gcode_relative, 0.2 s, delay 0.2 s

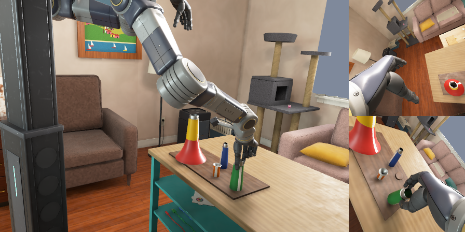R 420 -443 871, 0 0 -100, 98 19 0, 40, tips 15 19 124, 24 74 125, 6 74 126, -10 40 66, -22 39 60. L 564 -42 1380, 0 0 -100, -100 0 0, 96, tips 15 12 123, 21 -106 124, 4 -106 125, -13 -107 122, -28 -104 102. Camera -451 -765 1272, 78 57 -25, 60 -80 6

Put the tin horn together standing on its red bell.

T1 G91 G1 X-0.2 Y-0.4 Z-0.8 A0.0 B0.0 C0.0 S19.8
T1 M100 (thumb) 0.0 0.2 -0.4
T1 M100 (index) 0.0 -1.6 0.0
T1 M100 (middle) 0.0 -2.2 0.0
